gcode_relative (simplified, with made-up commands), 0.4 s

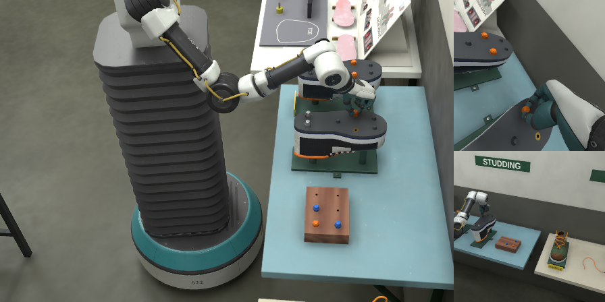R 572 -303 183, -1 0 -100, 93 37 -1, 3, tips 15 34 124, 16 60 125, 6 45 63, -10 43 56, -22 42 51. Base. Camera 264 -1600 1338, -4 71 -70, 100 -2 -8

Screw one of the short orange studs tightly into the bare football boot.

G91 G1 X-0.6 Y0.2 Z-0.3 A0.0 B0.0 C-43.6 S0.0
